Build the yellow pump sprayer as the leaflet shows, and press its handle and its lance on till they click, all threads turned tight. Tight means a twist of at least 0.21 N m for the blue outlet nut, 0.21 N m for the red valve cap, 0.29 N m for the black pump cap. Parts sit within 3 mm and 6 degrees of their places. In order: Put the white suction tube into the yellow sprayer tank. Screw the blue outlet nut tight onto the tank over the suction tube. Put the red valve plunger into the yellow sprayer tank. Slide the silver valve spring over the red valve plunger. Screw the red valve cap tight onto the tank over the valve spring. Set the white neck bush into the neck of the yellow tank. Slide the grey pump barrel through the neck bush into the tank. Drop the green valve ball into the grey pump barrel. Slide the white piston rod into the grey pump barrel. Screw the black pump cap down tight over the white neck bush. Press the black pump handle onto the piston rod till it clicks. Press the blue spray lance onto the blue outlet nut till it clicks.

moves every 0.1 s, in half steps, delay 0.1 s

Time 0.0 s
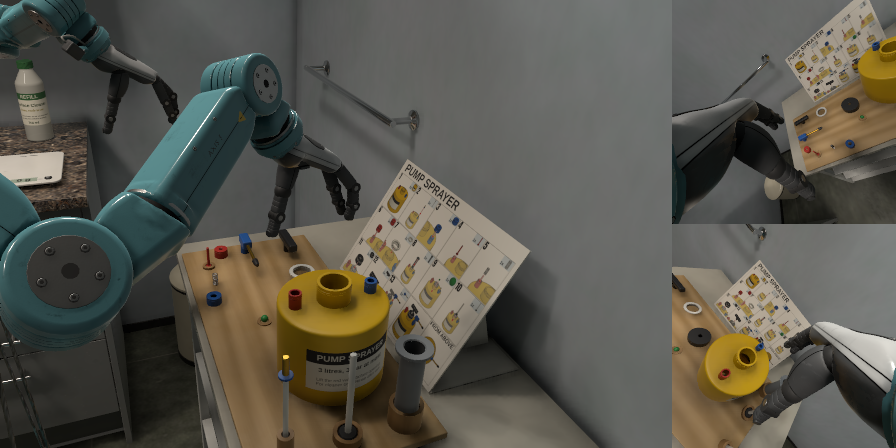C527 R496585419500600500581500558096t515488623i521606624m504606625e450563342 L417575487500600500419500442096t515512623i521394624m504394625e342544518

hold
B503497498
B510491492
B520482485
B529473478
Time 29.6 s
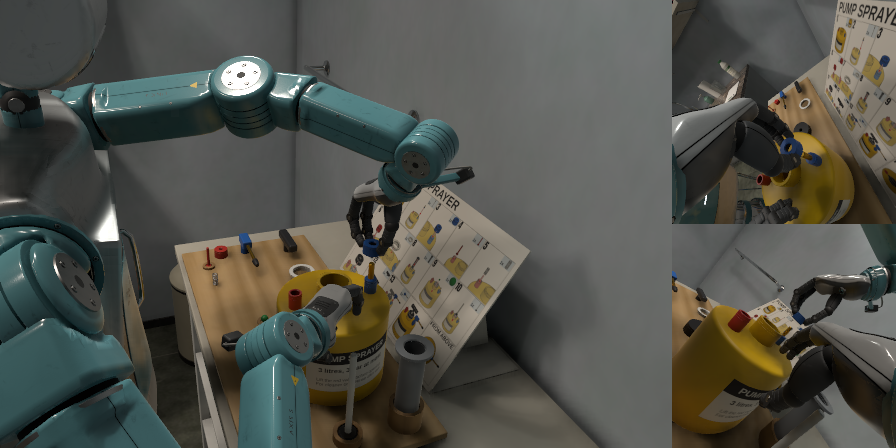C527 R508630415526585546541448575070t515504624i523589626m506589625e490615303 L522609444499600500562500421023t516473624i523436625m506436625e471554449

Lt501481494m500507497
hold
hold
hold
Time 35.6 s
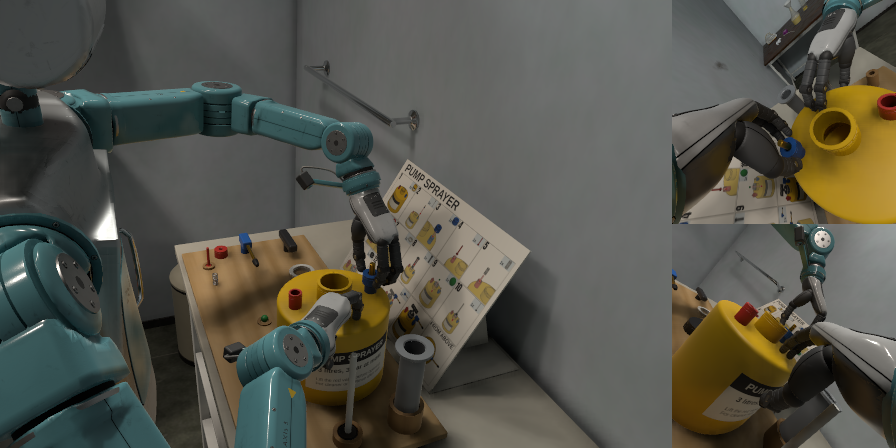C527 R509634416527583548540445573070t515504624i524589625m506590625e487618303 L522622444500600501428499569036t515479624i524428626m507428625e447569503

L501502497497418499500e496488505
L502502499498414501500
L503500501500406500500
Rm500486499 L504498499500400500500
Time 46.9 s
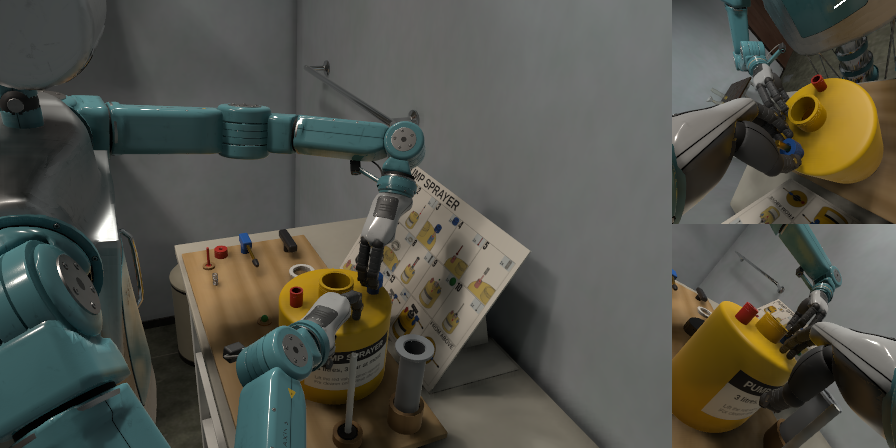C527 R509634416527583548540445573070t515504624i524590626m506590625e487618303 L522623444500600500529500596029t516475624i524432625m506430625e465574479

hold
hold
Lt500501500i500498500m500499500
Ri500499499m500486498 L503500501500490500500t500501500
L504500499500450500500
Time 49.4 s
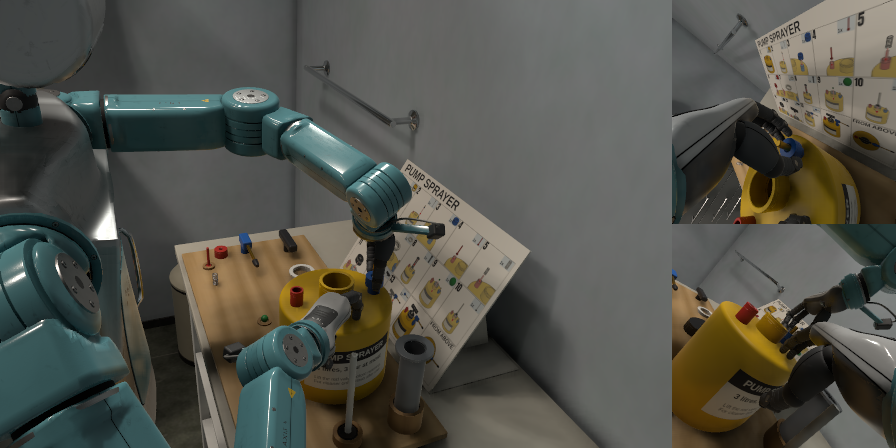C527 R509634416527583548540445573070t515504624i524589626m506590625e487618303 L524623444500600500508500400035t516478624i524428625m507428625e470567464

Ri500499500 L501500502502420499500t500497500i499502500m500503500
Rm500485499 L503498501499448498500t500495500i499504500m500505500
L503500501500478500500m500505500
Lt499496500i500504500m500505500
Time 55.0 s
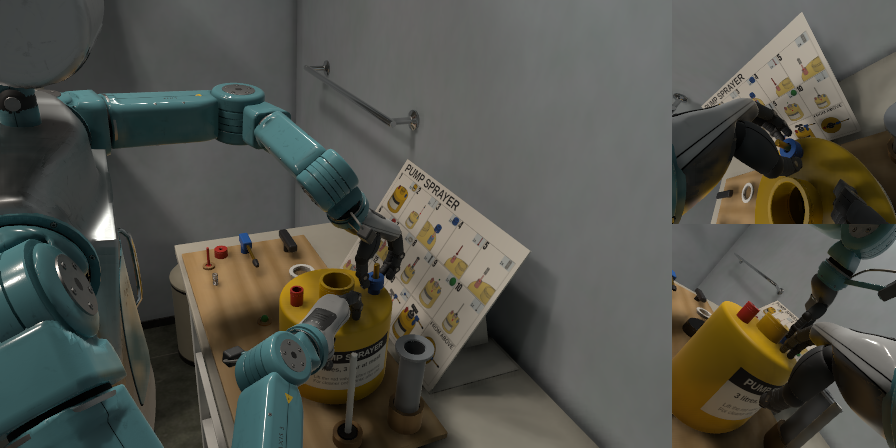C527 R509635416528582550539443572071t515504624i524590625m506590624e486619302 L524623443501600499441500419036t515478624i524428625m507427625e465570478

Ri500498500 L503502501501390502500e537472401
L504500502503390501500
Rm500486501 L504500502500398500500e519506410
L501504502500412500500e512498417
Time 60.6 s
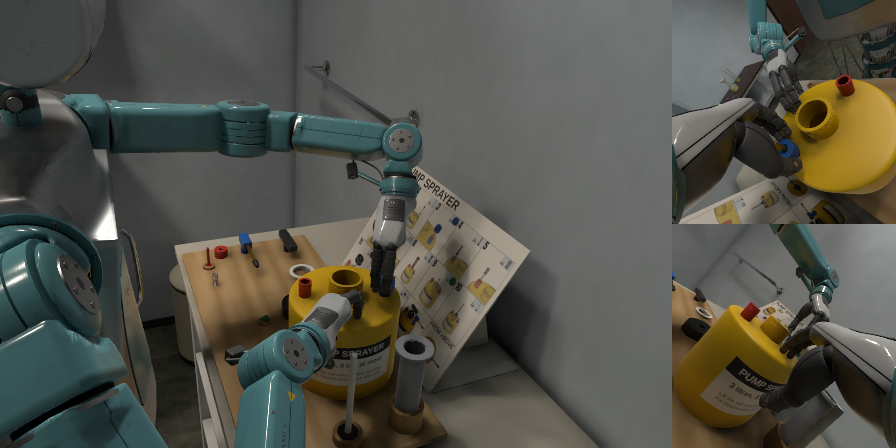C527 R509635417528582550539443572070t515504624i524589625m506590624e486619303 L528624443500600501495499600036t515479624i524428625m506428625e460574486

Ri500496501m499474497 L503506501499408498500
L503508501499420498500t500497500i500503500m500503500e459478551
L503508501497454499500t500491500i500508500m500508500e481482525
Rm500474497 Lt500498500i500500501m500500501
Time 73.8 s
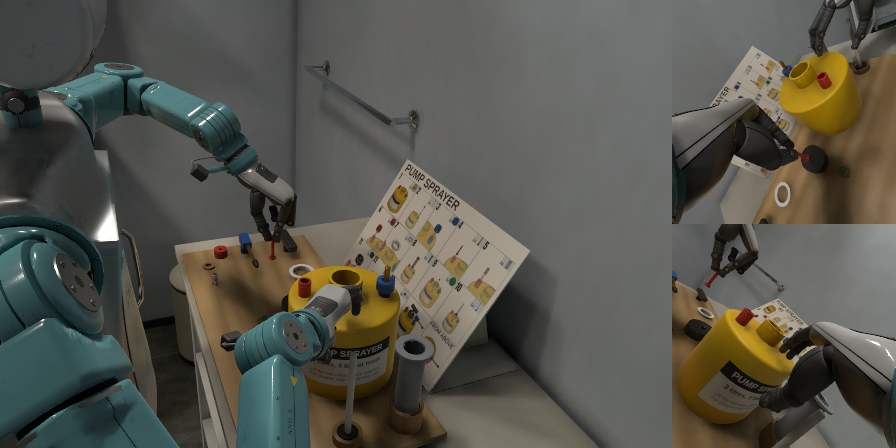C527 R508631415526585546541448575070t515504624i524589625m507589626e490616303 L481619468503600500401503517000t515465624i517449625m506456568e402570522

L549458412
L545458410501504497500
L542460412501504497500
L538468420e595480458
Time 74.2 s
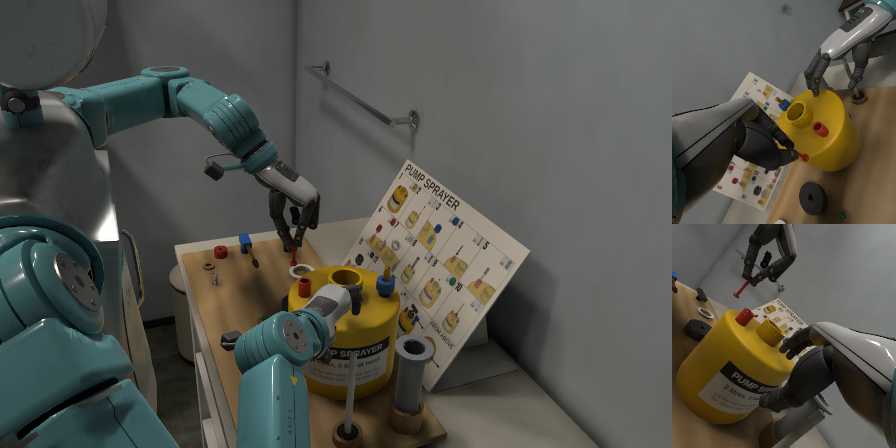C527 R508630415526585546541448575070t515504624i524589625m507589626e490616303 L492611448505600499402505519000t515465624i517449625m506456568e427568516

L523484441499502498500
L511502466
L503506486
hold
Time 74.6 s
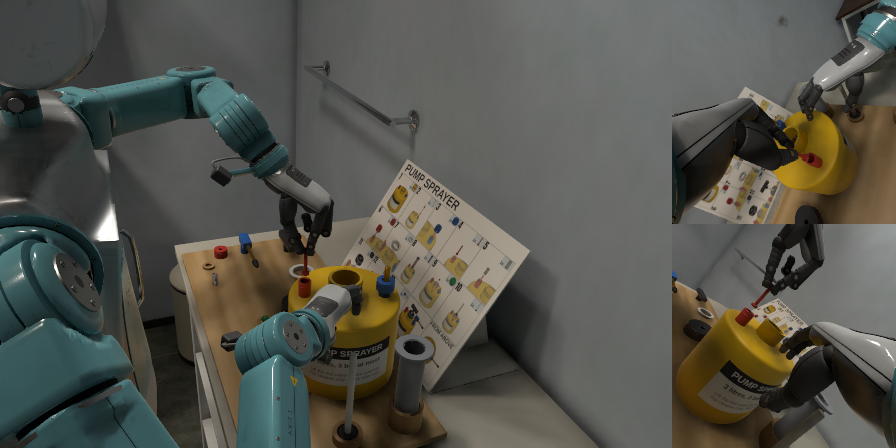C527 R508630415526585546541448575070t515504624i524589625m507589626e490616303 L495609440505600499402505520000t515465624i517449625m506456568e436567511

hold
hold
hold
L500508500
L499514498
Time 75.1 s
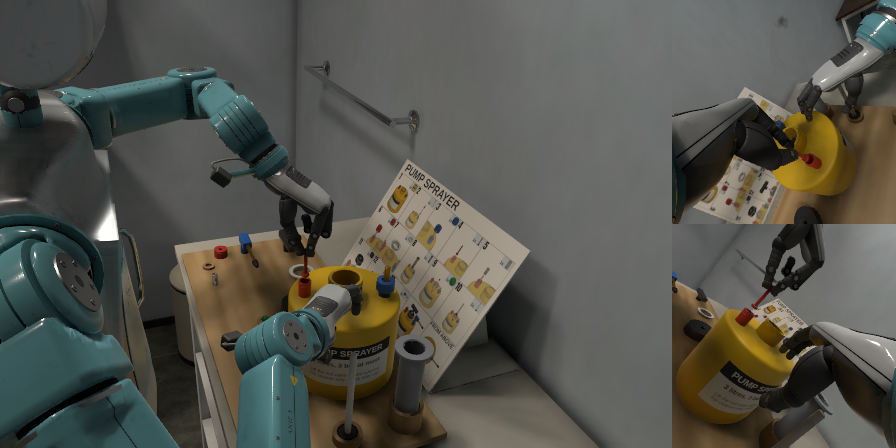C527 R508630415526585546541448575070t515504624i524589625m507589626e490616303 L495609439505600499402505520000t515465624i517449625m506456568e436567511

L499514498
L500512500
L500512500
L500512500
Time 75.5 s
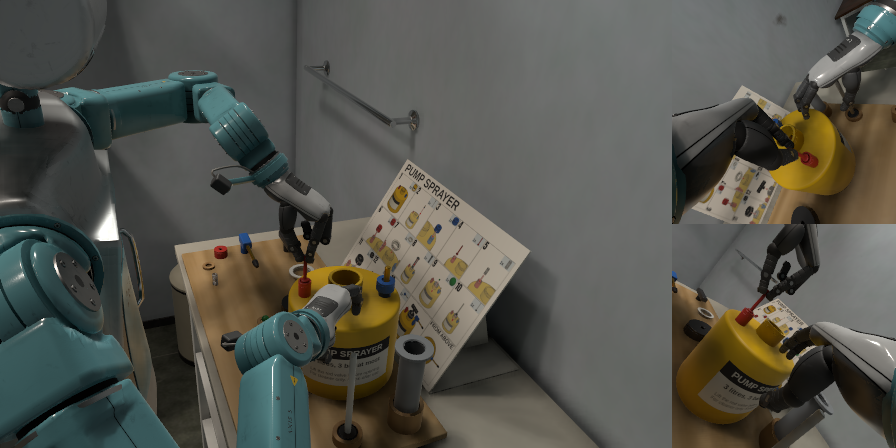C527 R508630415526585546541448575070t515504624i524589625m507589626e490616303 L495612439505600499402505520000t515465624i517449625m506456568e436569511

L500514500
L500516500
L500516500
L500514500
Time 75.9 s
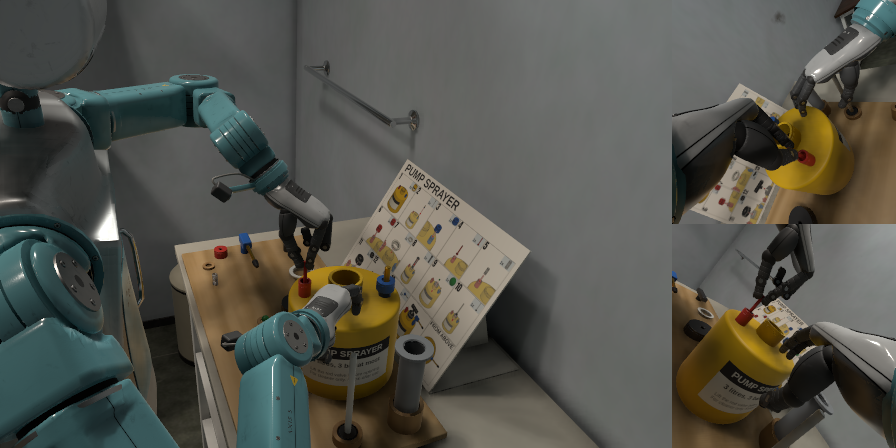C527 R508630415526585546541448575070t515504624i524589625m507589626e490616303 L495616439505600499402505520000t515465624i517449625m506456568e436571511

L500514500
L500514500
hold
L500502500
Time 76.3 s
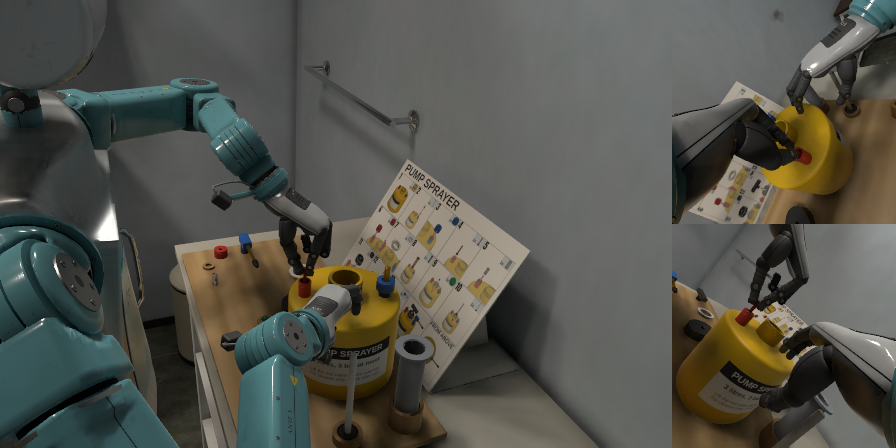C527 R508630415526585546541448575070t515504624i524589625m507589626e490616303 L495618439505600499402505520000t515465624i517449625m506456568e436573511

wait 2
Lt501497499
Lt500501500
Li500499500
Lt500501500i500497501
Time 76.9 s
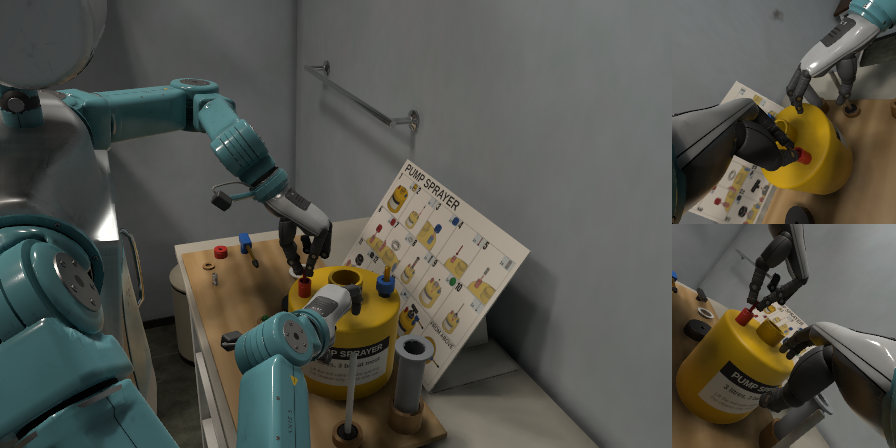C527 R508630415526585546541448575070t515504624i524589625m507589626e490616303 L495618439505600499402505520000t515467625i517450625m506456568e436573511

Lt500501499i499496501
Lt500502500i499495502
Lt500507500i498487500m500500502
Lm500500504
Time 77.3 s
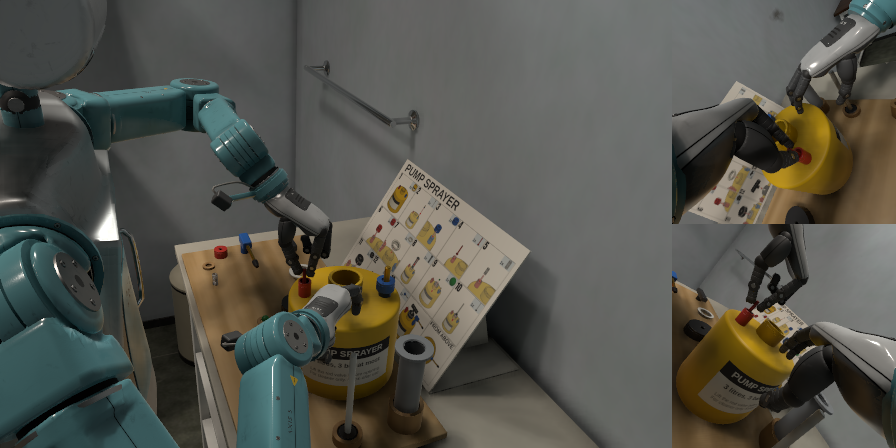C527 R508630415526585546541448575070t515504624i524589625m507589626e490616303 L495618439505600499402505520002t515469624i517447626m506456568e436573511

Lt500503500i499491499m500500505
Lt500499500m500500502
Lt501497500m500500502
Lt500496500
hold
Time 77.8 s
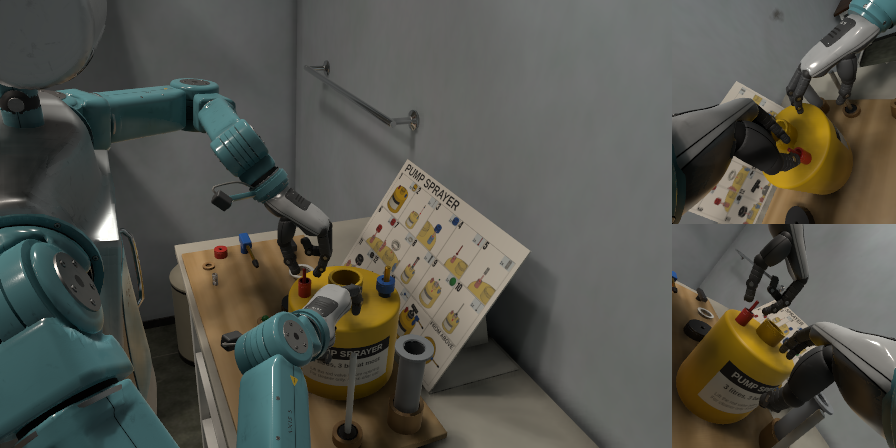C527 R508630415526585546541448575070t515504624i524589625m507589626e490616303 L495618439505600499402505520010t515471625i515436625m506456573e436573511

Lm500500501
hold
L503490501t500505500i500496500
L507470503
L496474519
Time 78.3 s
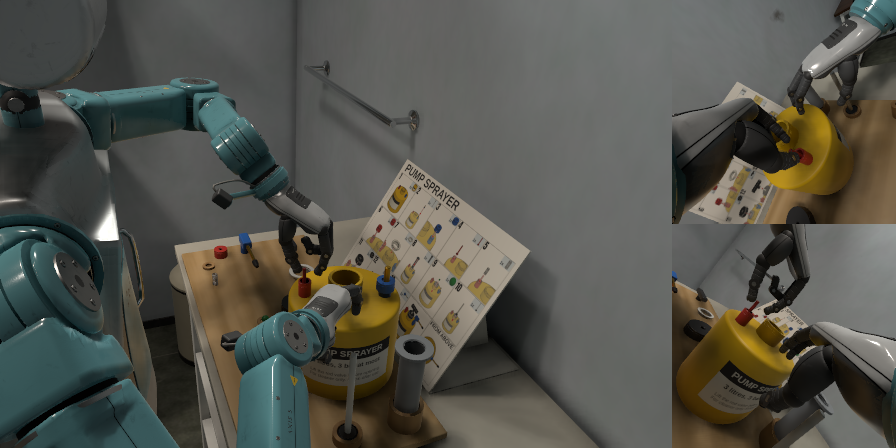C527 R508630415526585546541448575070t515504624i524589625m507589626e490616303 L496615440505600499402506520013t515473625i516434625m506456574e436571511

L479502548501498502500
L463530570499496503500e420504539
L455544580499496503500
L452548583501496502500
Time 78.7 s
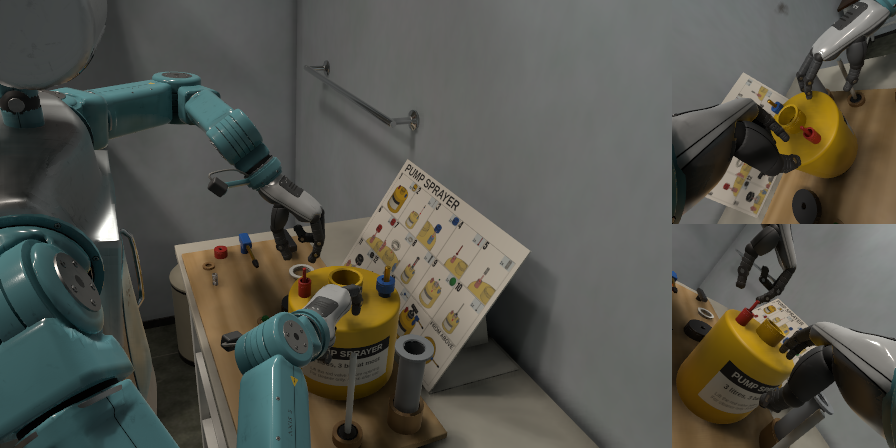C527 R508631415525585546541448575070t515504624i524589625m507589626e490616303 L489620453504600499402504518015t515474624i516432625m506456574e421572518

L451550581501496502500
L447550579
L443550577499496503500
L439550574
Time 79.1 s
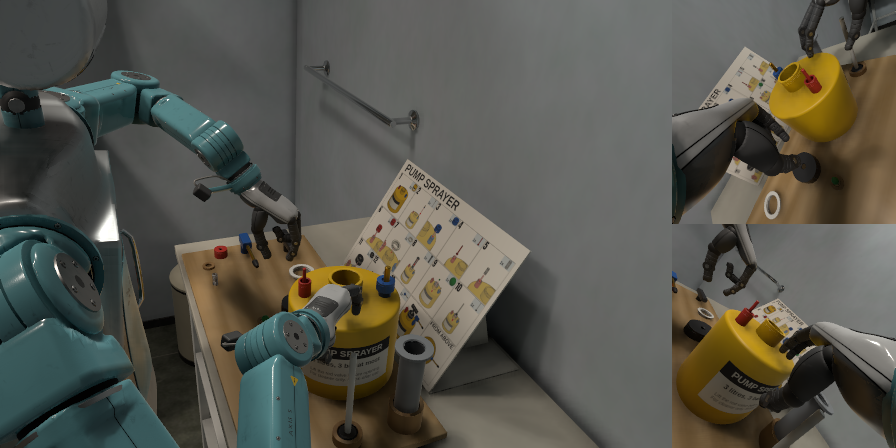C527 R508630415525585546541448575070t515504624i524589625m507589626e490616303 L479629468503600499401503516015t515474624i516432625m506456574e403574522

L436548569499496503500
L432546567
L428546565501496502500
L424546563502496503500
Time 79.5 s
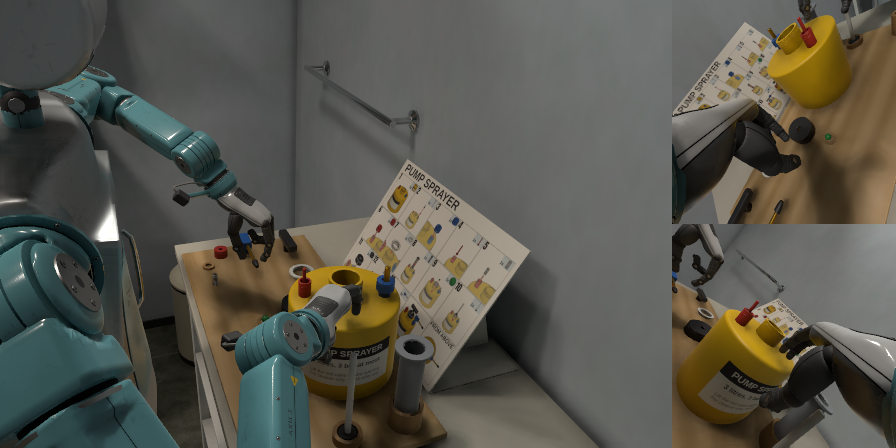C527 R508630415525585546541448575070t515504624i524589625m507589626e490616303 L463641485502600499401502513015t515474624i516432625m506456574e376570519

L425546560501496504500
L428544555499496503500
L436542548
L450538533
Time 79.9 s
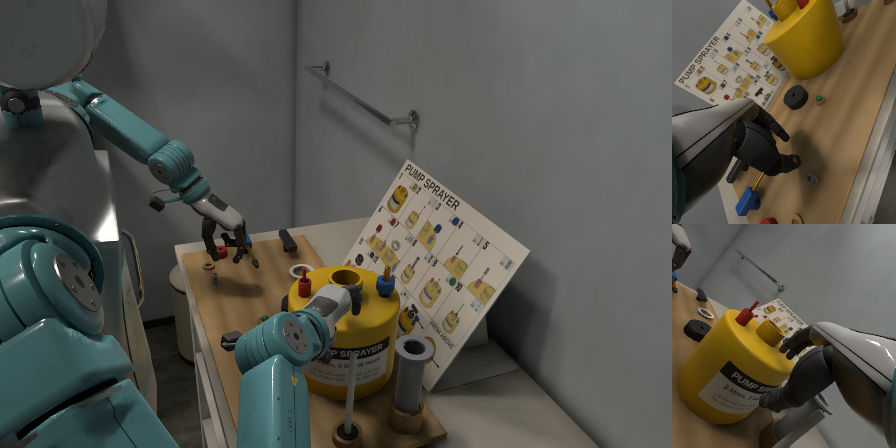C527 R508630415525585546541448575070t515504624i524589625m507589626e490616303 L447650497500600500401500510015t515474624i516432625m506456574e363565514

L471532514
L488522503
hold
L500502500
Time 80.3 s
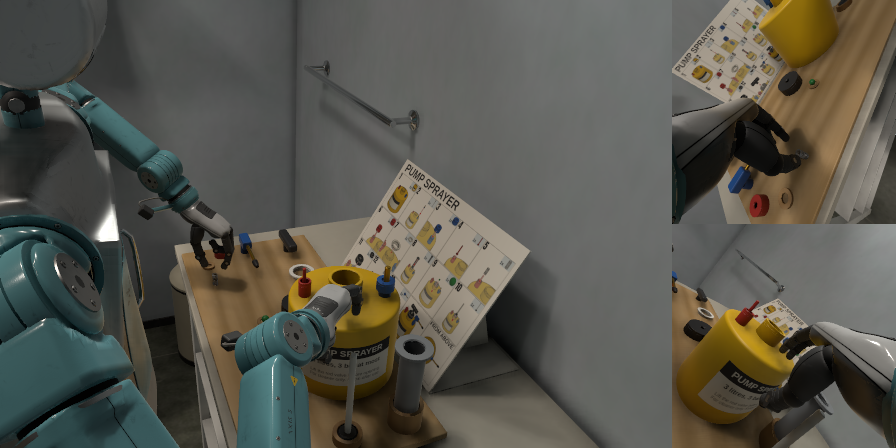C527 R508630415526585546541448575070t515504624i524589625m507589626e490616303 L443655499500600500401500510015t515474624i516432625m506456574e362564514

hold
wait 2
L503514501
L503528501
L501532502
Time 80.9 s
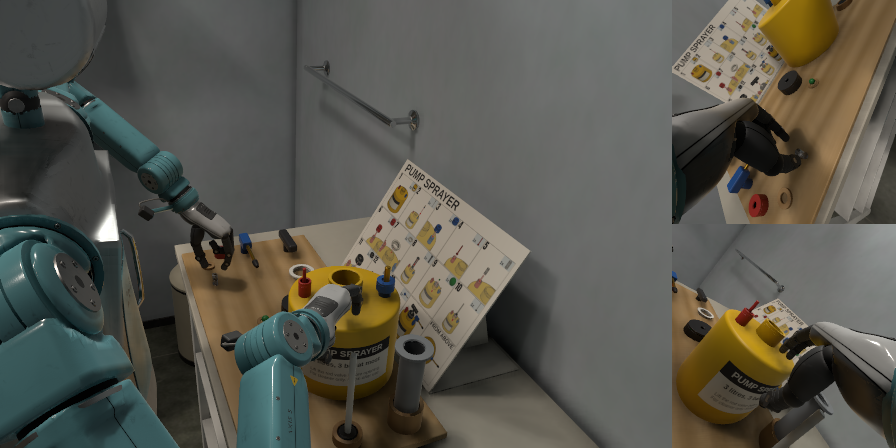C527 R508630415526585546541448575070t515504624i524589625m507589626e490616303 L443656499500600500401500510015t515474624i516432625m506456574e363565514

L499526503
L500516500
hold
hold
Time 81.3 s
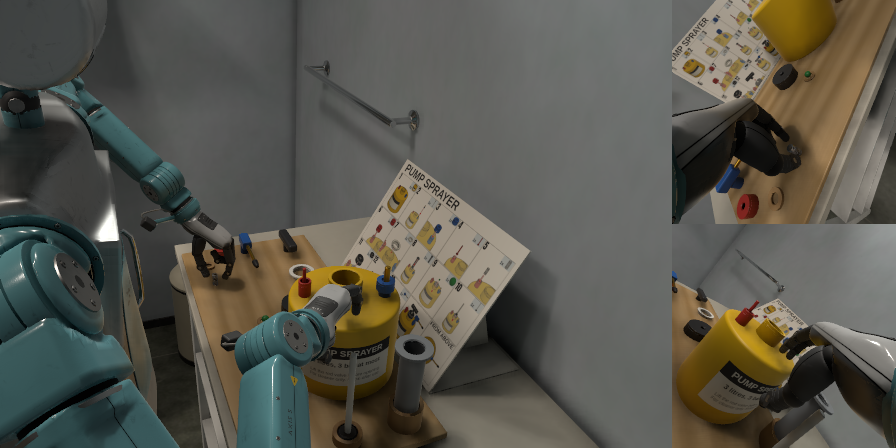C527 R508630415526585546541448575070t515504624i524589625m507589626e490616303 L443662499500600500401500510015t515474624i516432625m506456574e366568516

Lt500496500i499502500
Lt500494500i499504500
Li500504500
Lt500495500i500505500
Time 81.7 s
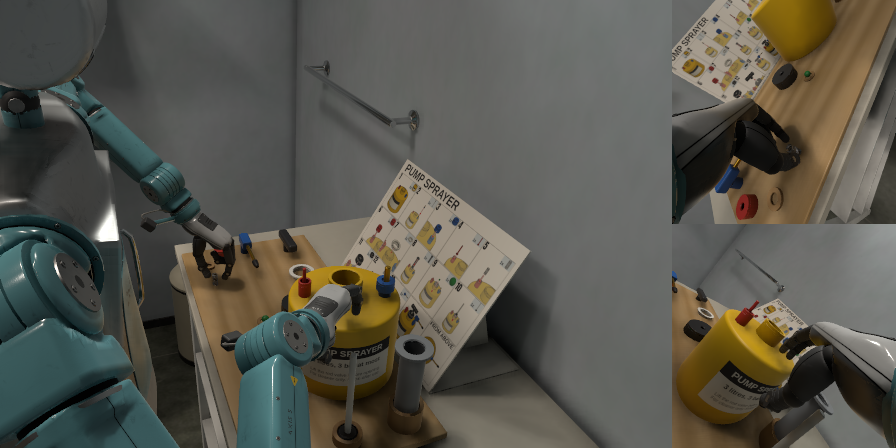C527 R508630415526585546541448575070t515504624i524589625m507589626e490616303 L443662499500600500401500510010t515471624i515435625m506456574e366568516

Lt500495500i501505500
Li500505500
Lt500495500i501505500
Lt500495500i500505500
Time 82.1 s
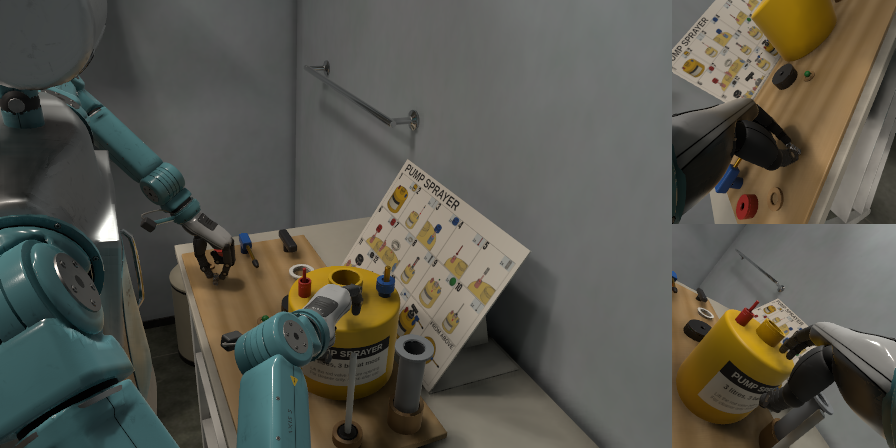C527 R508630415526585546541448575070t515504624i524589625m507589626e490616303 L443662499500600500401500510002t515466625i516441626m506456574e366568516

Lt500499500i500501500
Lt501495498i501504498m500500498
Lm500500497
Lt501493498i501506498
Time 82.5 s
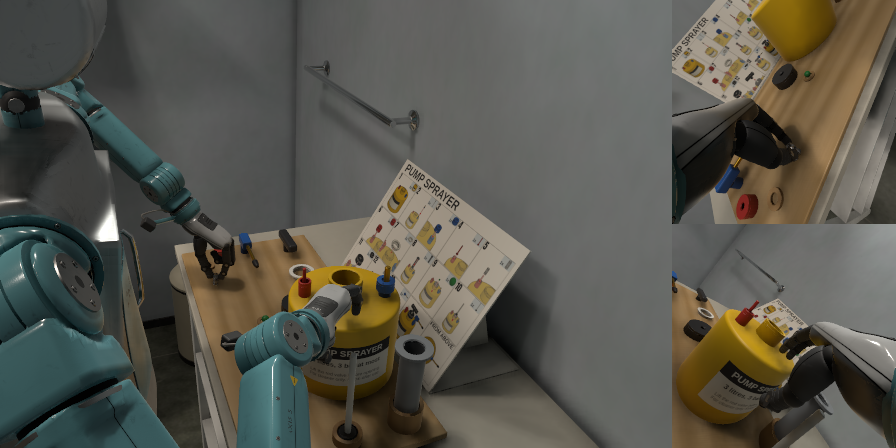C527 R508630415526585546541448575070t515504624i524589625m507589626e490616303 L443662499500600500401500510001t515465625i516442625m506456574e366568516

Lm500500497
Lm500500497
Lm500500497
L500496500
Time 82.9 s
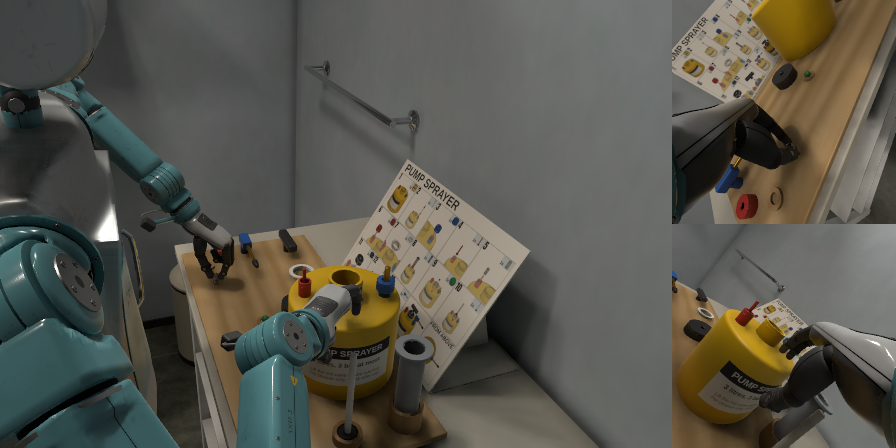C527 R508630415526585546541448575070t515504624i524589625m507589626e490616303 L443662499500600500401500510001t515464625i516442625m507456569e366568516

L503482501
L504468499
L509462499
L516460494
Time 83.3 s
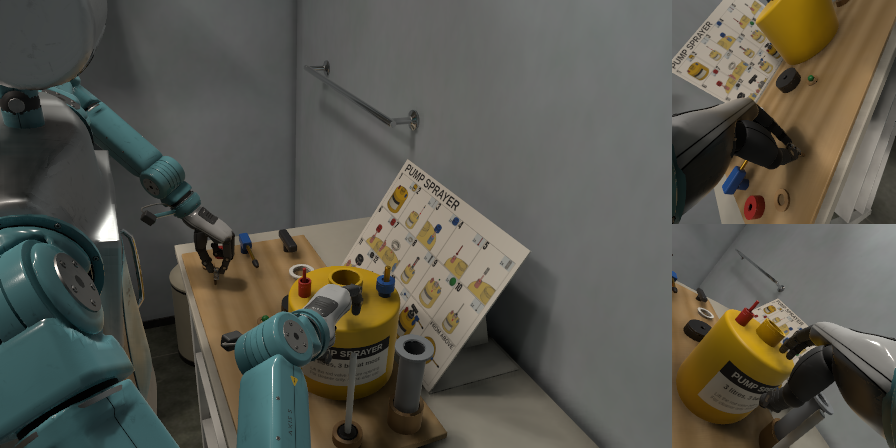C527 R508630415526585546541448575070t515504624i524589625m507589626e490616303 L444657499500600500401500510000t515464625i516442625m507456569e364566515

L532458479
L551454461500502500500
L566452451
L570450446499504498500
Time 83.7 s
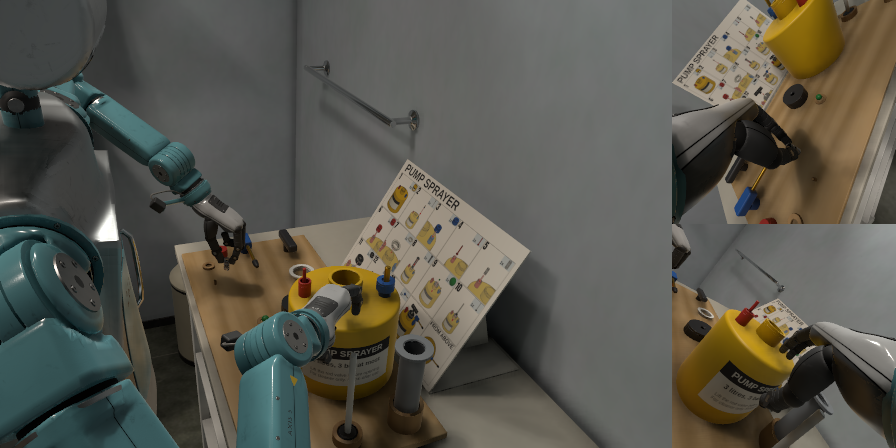C527 R508630415526585546541448575070t515504624i524589625m507589626e490616303 L452648493500600500401500511000t515464625i516442625m507456569e366566516

L573448444
L572448442501504497500e581518521
L570448439
L567448438501502497500
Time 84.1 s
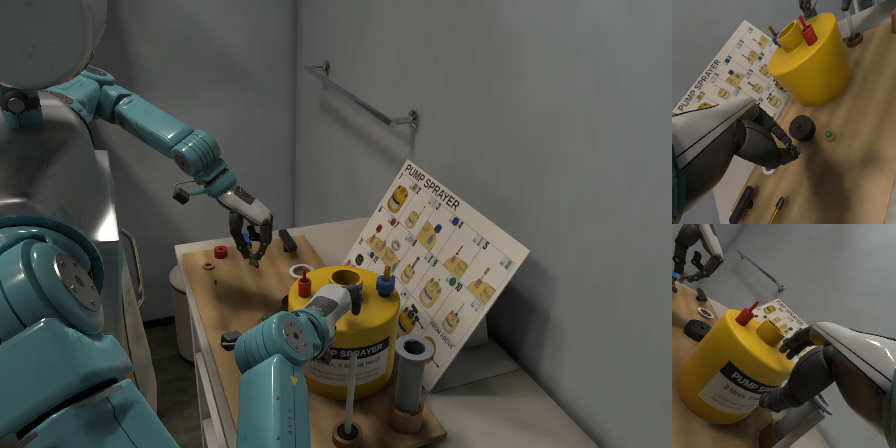C527 R508630415526585546541448575070t515504624i524589625m507589626e490616303 L468636481501600500401501514000t515464625i516442625m507456569e380571520

L561448433499504498500
L557446431
L553446428499504498500
L548444425e602484487
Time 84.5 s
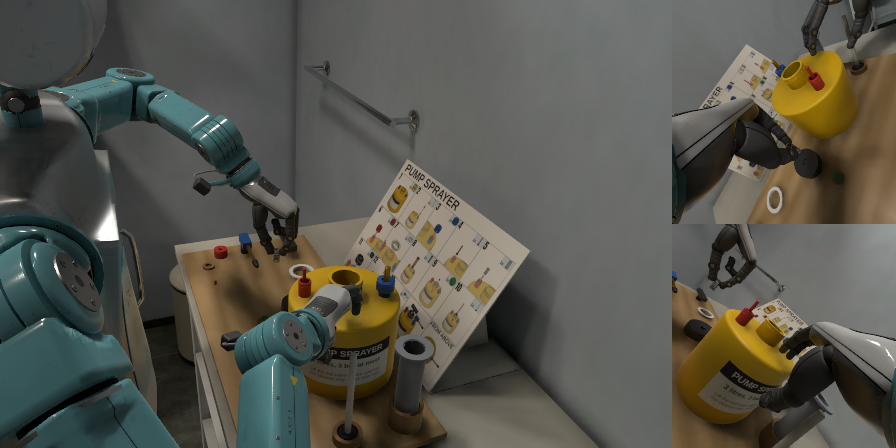C527 R508630415526585546541448575070t515504624i524589625m507589626e490616303 L482624464502600499401502516000t515464625i516442625m507456569e406572521

L546444421501504497500
L542446422501504497500
L537450425499504498500
L531456431499504498500
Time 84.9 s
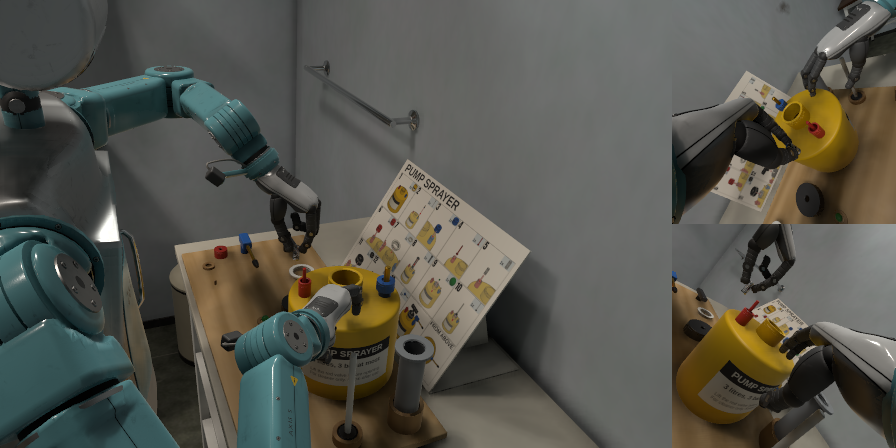C527 R508630415526585546541448575070t515504624i524589625m507589626e490616303 L492612447504600499402504519000t515464625i516442625m507456569e428568516

L519478449
L507498471
L502504489
hold
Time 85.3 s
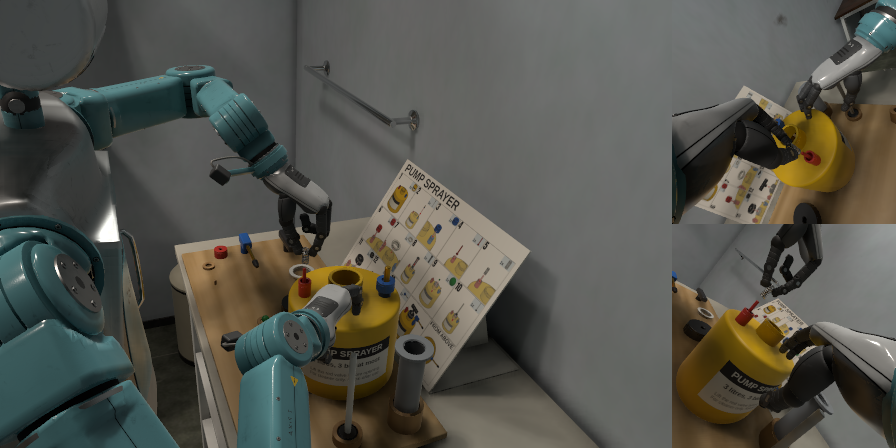C527 R508630415526585546541448575070t515504624i524589625m507589626e490616303 L494609440504600499402504520000t515464625i516442625m507456569e436567512

hold
hold
hold
L497508499
L497514499
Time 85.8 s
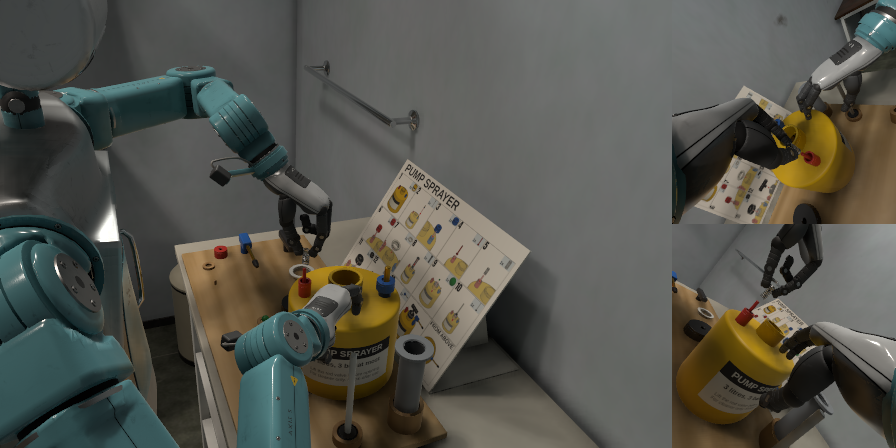C527 R508630415526585546541448575070t515504624i524589625m507589626e490616303 L494610440504600499402504520000t515464625i516442625m507456569e435567512

L497514499
L500514500
L500516500
L500520500
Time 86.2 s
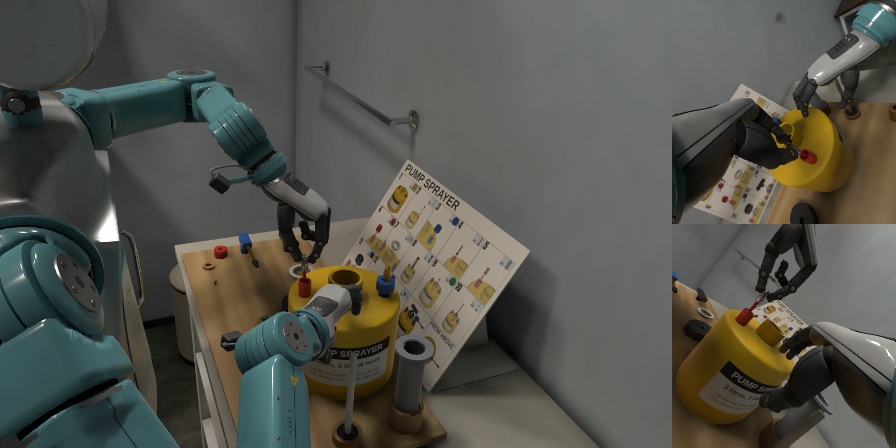C527 R508630415526585546541448575070t515504624i524589625m507589626e490616303 L494613440504600499402504520000t515464625i516442625m507456569e435569512

L502522499
L502522499
L500520500e501504497
L500518500
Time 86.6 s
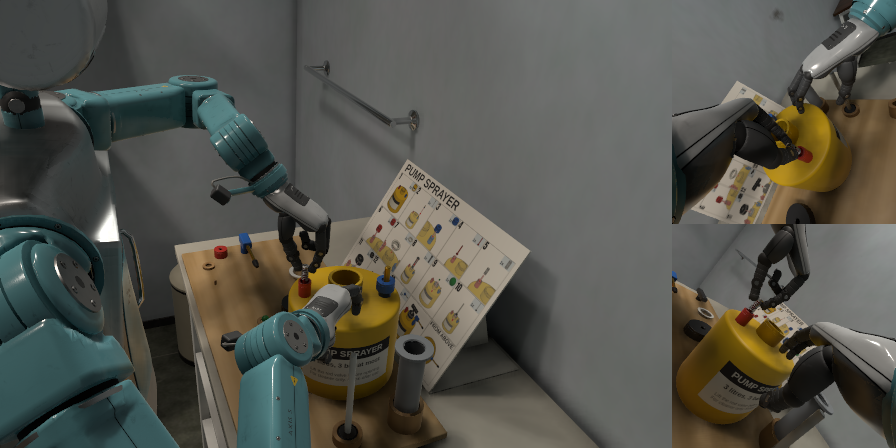C527 R508630415526585546541448575070t515504624i524589625m507589626e490616303 L494618440504600499402504520000t515464625i516442625m507456569e435572512

L501516502
L500516500
L500510500
hold
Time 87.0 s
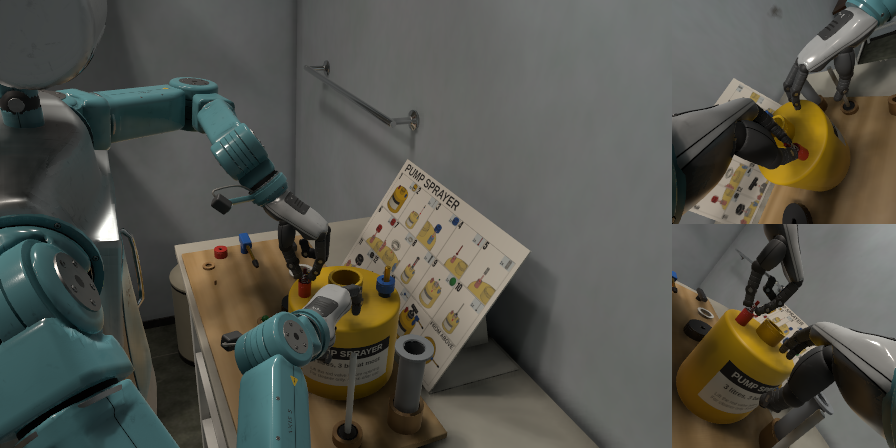C527 R508631415526585546541448575070t515504624i524589625m507589626e490616303 L494621440504600499402504520000t515464625i516442625m507456569e435573511

hold
Lt500495499i500504499m500500499
Lt500498500i500501500
Lt500501500i500499500m500500501
Lt500502500i500499500m500500501
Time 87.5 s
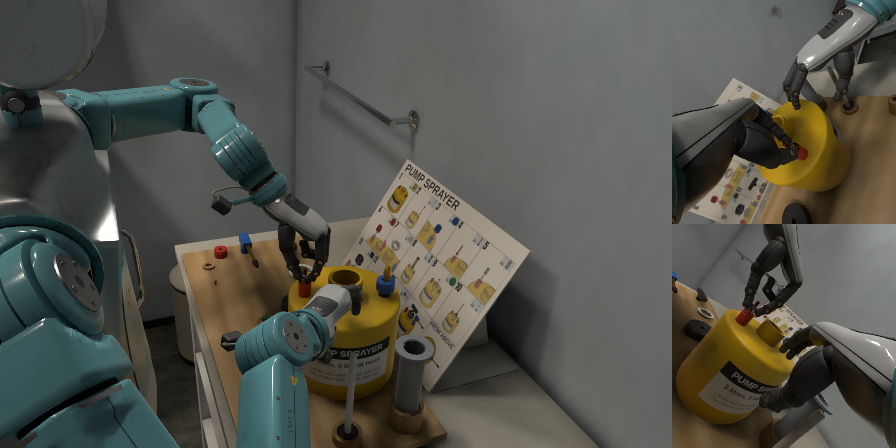C527 R508630415526585546541448575070t515504624i524589625m507589626e490616303 L494621440504600499402504520001t515464625i516441626m507456568e435573511

Lt500502500i500498500
Lt500503500i500498500
Lt500506500i499494500
Li499495500m500500502
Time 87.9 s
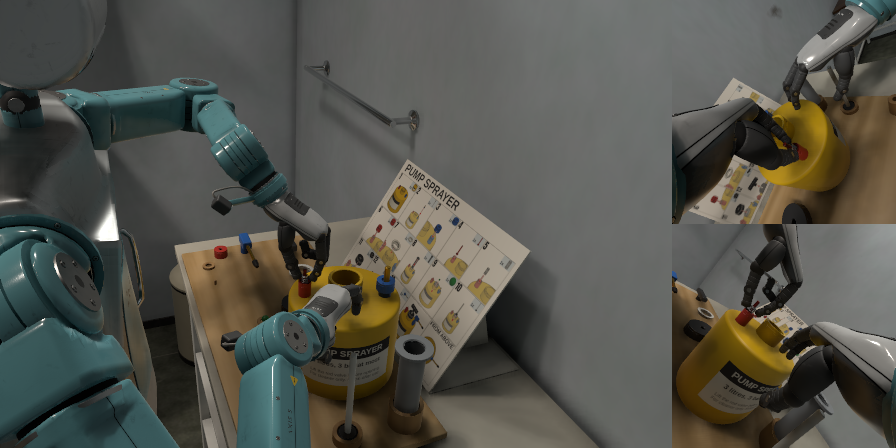C527 R508630415526585546541448575070t515504624i524589625m507589626e490616303 L494621440504600499402504520005t515467625i516439626m507456569e435573511

Lm500501503
Li500499500m500501504
hold
Lm499500502
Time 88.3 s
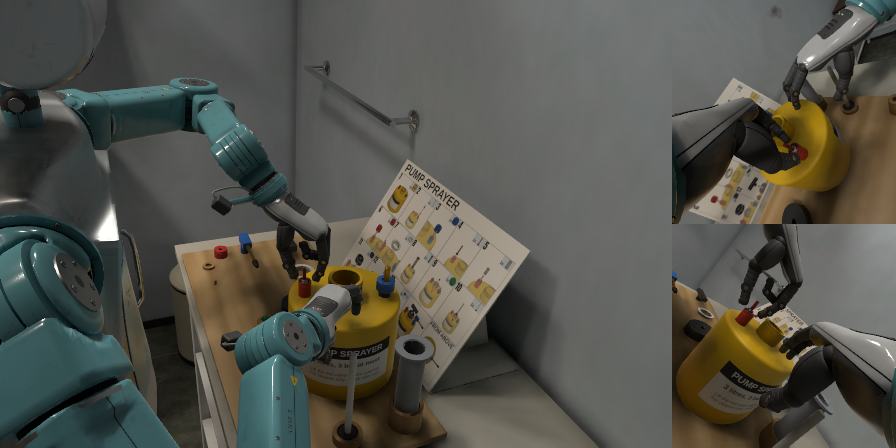C527 R508630415526585546541448575070t515504624i524589625m507589626e490616303 L494621440504600499402504520011t515472625i515435626m507457572e435573511

L500498500
L500484500
L500468500
L500464500
